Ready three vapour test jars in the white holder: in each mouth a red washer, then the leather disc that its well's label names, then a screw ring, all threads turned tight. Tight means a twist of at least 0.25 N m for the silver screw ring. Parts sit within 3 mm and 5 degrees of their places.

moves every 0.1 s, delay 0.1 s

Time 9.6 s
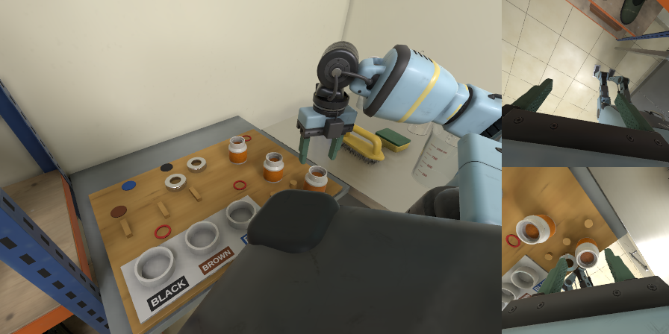C540 R538587358500600501598500522066e607550328 L418544179501600500555499584110e447498108 E444540

R501503491
hold
R500500500
hold
R500501500
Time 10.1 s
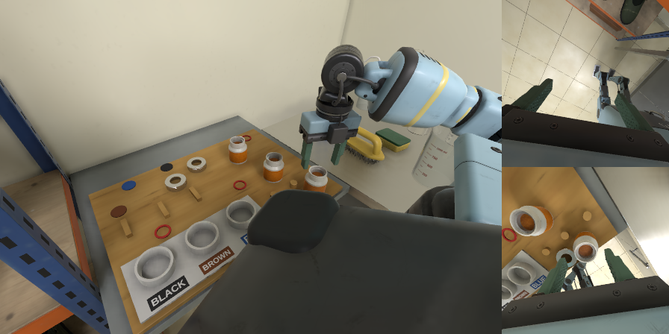C540 R538587356500600500598500522066e608550327 L418544179500600500555499584110e447498108 E444540

R501508500
R501515500
R500518500
R500518500
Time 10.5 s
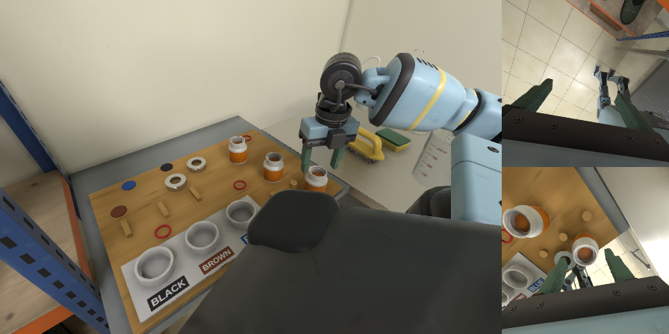C540 R538594356500600500598500522066e609550326 L418544179500600500555499584110e447498108 E444540

R501512500
R500506501500501500500
hold
R500501500
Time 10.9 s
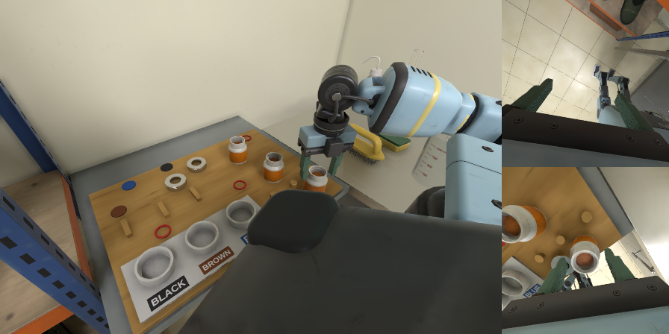C540 R538596357500600500598500521066e609549325 L418544179500600500555499584110e447498108 E444540

hold
R500500500500500500472
hold
hold
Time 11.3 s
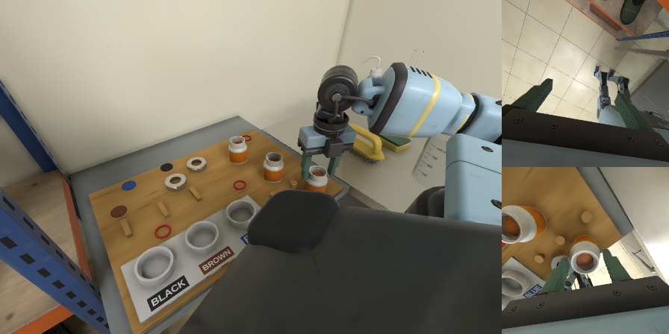C540 R539596356500600500598500521045e609549325 L418544179500600500555499584110e447498108 E444540

hold
hold
hold
R500500500500500500493
R500500500500500500504
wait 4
R500490500
R498481499
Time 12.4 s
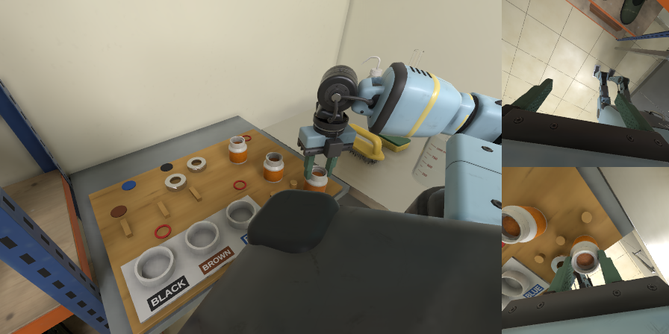C540 R539595356500600500598500521044e609549325 L418544179501600500555499584110e447498108 E444540

R490475495
R480474490
R468481485
R459491481
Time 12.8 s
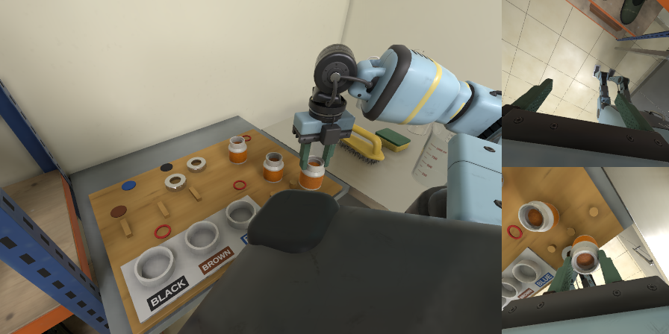C540 R528585351500600500598500521044e603548332 L418544179500600500555499584110e447498108 E444540

R456496479
R455497478
R456497478
R456497478
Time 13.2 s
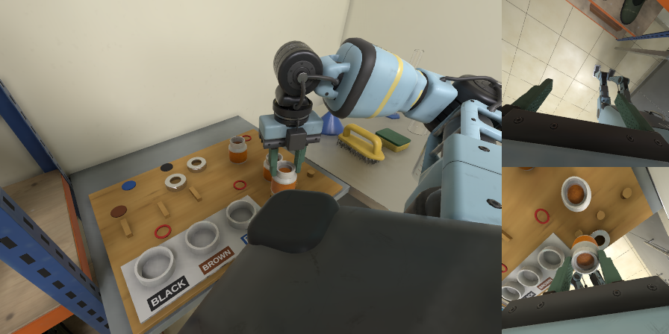C540 R512584343500600500598500521044e587546345 L418544179500600500555499584110e447498108 E444540

R457497479
R461498481e455495520
R470499485e465494513
R479499490
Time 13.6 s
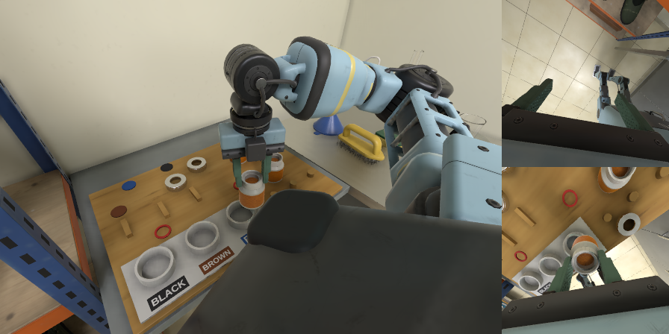C540 R494583334500600500598500521044e569544354 L418544179500600500555499584110e447498108 E444540

R489500494
R497500498
hold
hold
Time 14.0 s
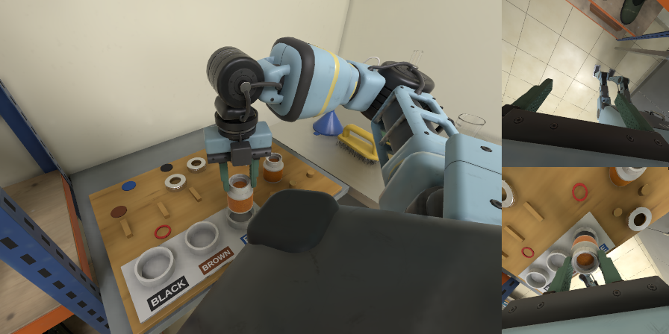C540 R492583333500600500598500521044e565544355 L417544179501600500555499584110e446498108 E444540

R500509501
R500518501
R500520501
R500517501
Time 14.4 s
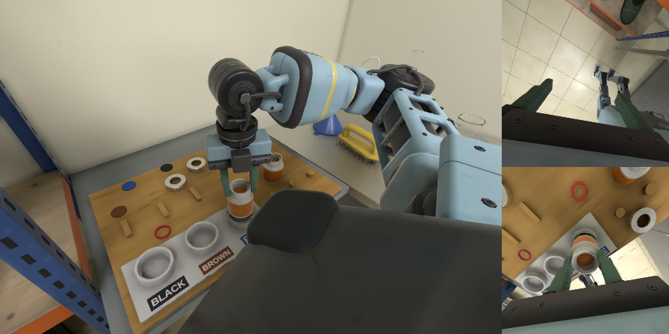C540 R492590333500600500598500521044e566545355 L418544179501600500555499584110e446498108 E444540

R500515500
R501513500
R500508500
R500504500500499500523
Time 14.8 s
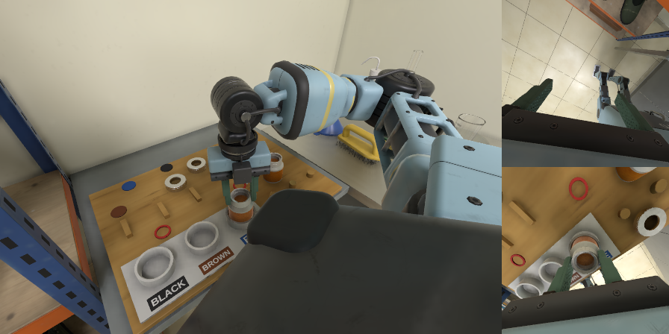C540 R492595333500600500598500521044e567547355 L418544179500600500555499584110e446498108 E444540

hold
hold
R500500500
hold
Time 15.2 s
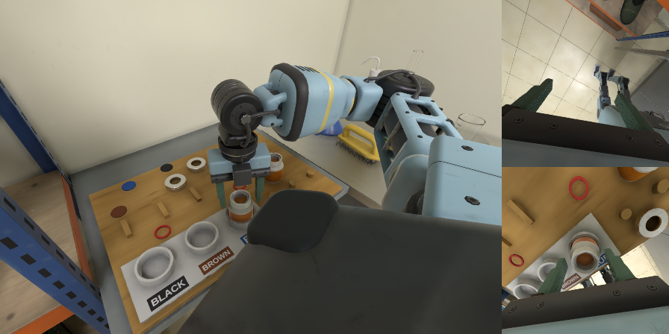C540 R492595334500600500598500522067e567547355 L417544179500600500555499584110e446498108 E444540

hold
R500491500
R501481502
R507477512
R514479523
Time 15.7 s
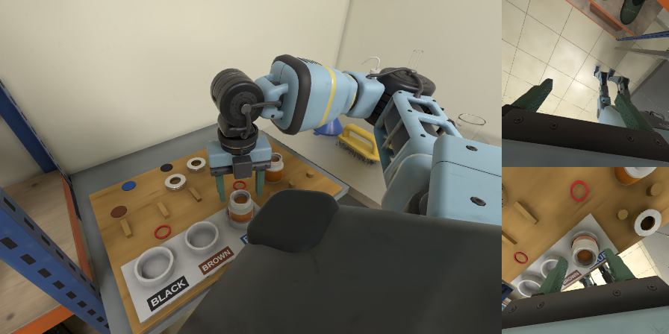C540 R494589336500600500598500522067e568546354 L418544179501600500555499584110e446498108 E444540

R520487534
R524496541
R525501543
R525503542
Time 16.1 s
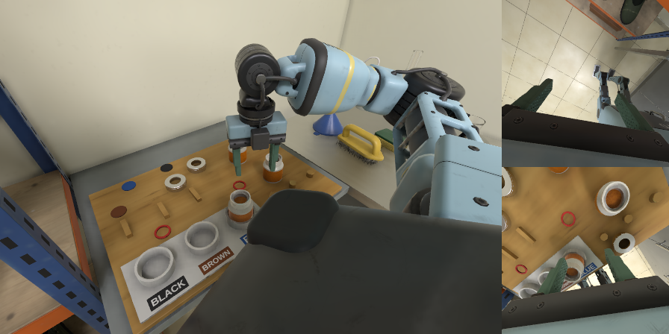C540 R504586354500600500598500522067e579546350 L417544179501600500555499584110e446498108 E444540

R524504540
R522504537
R517504529
R511504520
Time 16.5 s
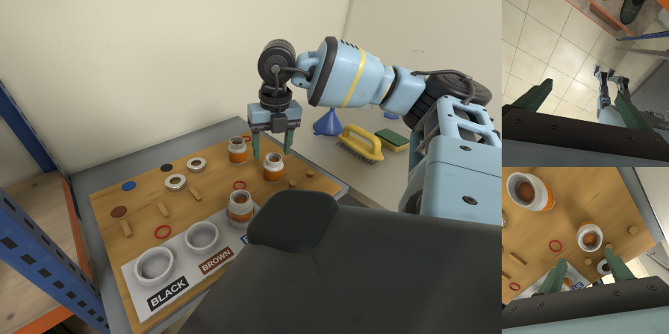C540 R512588369500600500598500522067e585546347 L417544179500600500555499584110e446498108 E444540

R505503510
hold
R500500500
hold
R500501500
R499507500
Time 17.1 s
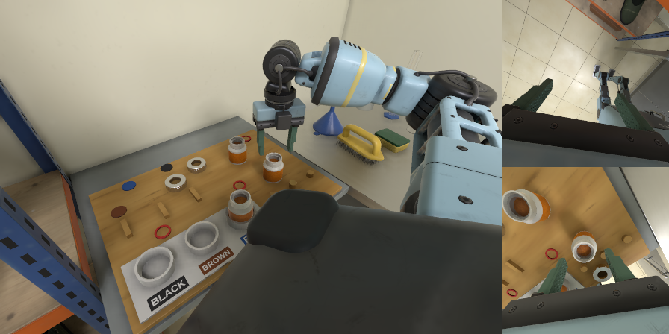C540 R513588370500600500598500522067e586546346 L417544179500600500555499584110e446498108 E444540

R498515500
R499518500
R500518500
R500512500
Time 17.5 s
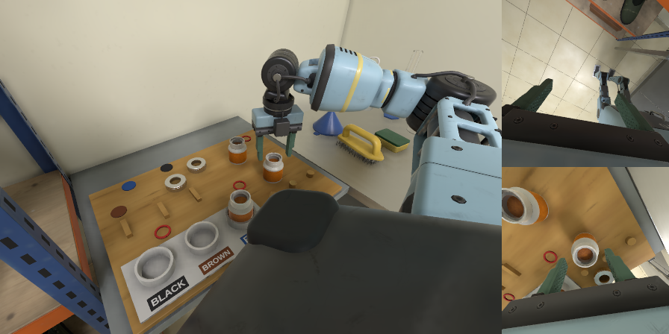C540 R513594370500600500598500522067e586546346 L418544179501600500555499584110e446498108 E444540

R500506500
R500502500
hold
R500500500500500499471
